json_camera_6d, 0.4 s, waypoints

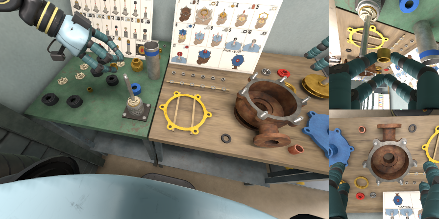R 365 -90 255, 0 53 85, -98 -18 11, 112, tips 19 -66 131, 19 66 131, -19 66 131, -19 -66 131. L -139 -139 378, 63 29 72, -21 -83 51, 15, tips 19 15 131, 19 -16 131, -19 -6 128, -19 7 128. Base. Camera 1289, 0 -53 -85
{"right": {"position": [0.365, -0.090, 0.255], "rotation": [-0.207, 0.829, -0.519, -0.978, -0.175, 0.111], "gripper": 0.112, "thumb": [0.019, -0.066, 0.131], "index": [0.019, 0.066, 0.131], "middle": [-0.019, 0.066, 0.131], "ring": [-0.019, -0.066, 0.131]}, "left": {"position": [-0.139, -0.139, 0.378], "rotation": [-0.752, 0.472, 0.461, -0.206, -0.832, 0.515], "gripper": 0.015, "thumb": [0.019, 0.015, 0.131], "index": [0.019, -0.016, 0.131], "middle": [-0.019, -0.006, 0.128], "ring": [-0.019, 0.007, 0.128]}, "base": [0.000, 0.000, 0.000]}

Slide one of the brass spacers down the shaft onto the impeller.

{"right": {"position": [0.366, -0.090, 0.255], "rotation": [-0.207, 0.829, -0.519, -0.978, -0.176, 0.109], "gripper": 0.112, "thumb": [0.019, -0.066, 0.131], "index": [0.019, 0.066, 0.131], "middle": [-0.019, 0.066, 0.131], "ring": [-0.019, -0.066, 0.131]}, "left": {"position": [-0.102, -0.123, 0.339], "rotation": [-0.763, 0.328, 0.556, 0.025, -0.846, 0.533], "gripper": 0.000, "thumb": [0.019, 0.007, 0.128], "index": [0.019, -0.003, 0.126], "middle": [-0.019, -0.002, 0.126], "ring": [-0.019, 0.002, 0.126]}, "base": [0.000, 0.000, 0.000]}
